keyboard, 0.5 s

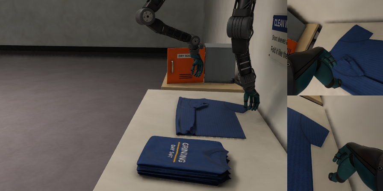R 613 547 1635, -7 100 -7, 75 10 66, 37, tips 15 21 124, 21 73 125, 4 73 125, -12 74 122. L 339 395 1899, -29 92 -26, -69 -39 -61, 47, tips 14 -16 124, 21 -78 125, 4 -78 125, -12 -78 122. Base. Camera 1419, 0 27 96, 100 0 0

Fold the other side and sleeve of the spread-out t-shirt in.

R> x1 B 0 0 -16.1
